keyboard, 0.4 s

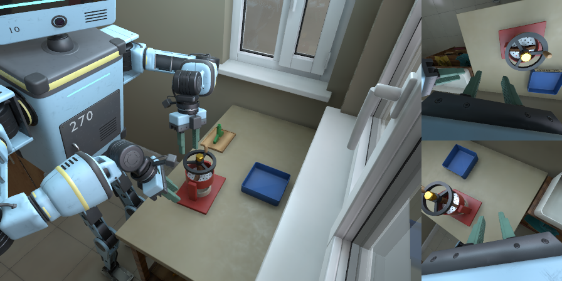R -95 640 517, 51 85 13, 24 1 -97, 30. L -59 581 655, 0 96 -28, 74 19 65, 44. Base. Camera 877, 1 64 77, 100 -2 0

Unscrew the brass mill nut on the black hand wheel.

L> d30 f27 w52 i12 e26 l4
